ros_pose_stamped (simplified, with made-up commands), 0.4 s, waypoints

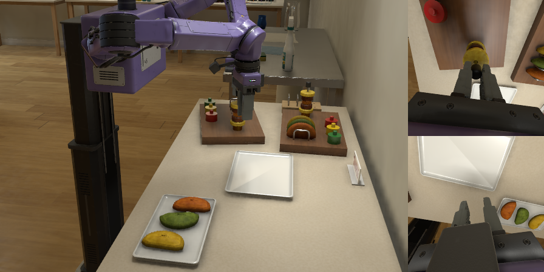R 502 -285 215, 0 0 -100, 46 -89 0, 28. L 430 51 172, 0 1 -100, 100 3 0, 19. Base. Camera 672 -1480 649, -21 90 -39, 97 23 1
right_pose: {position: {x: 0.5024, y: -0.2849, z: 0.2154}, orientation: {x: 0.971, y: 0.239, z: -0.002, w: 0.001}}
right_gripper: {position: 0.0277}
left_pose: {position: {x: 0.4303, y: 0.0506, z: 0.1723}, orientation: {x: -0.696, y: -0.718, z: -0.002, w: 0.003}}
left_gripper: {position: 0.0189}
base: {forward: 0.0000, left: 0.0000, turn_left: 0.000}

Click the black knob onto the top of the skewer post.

right_pose: {position: {x: 0.5027, y: -0.2848, z: 0.2153}, orientation: {x: 0.971, y: 0.239, z: -0.002, w: 0.001}}
left_pose: {position: {x: 0.4306, y: 0.0506, z: 0.1648}, orientation: {x: -0.696, y: -0.718, z: -0.001, w: 0.003}}
left_gripper: {position: 0.0000}
base: {forward: -0.0001, left: 0.0000, turn_left: 0.000}
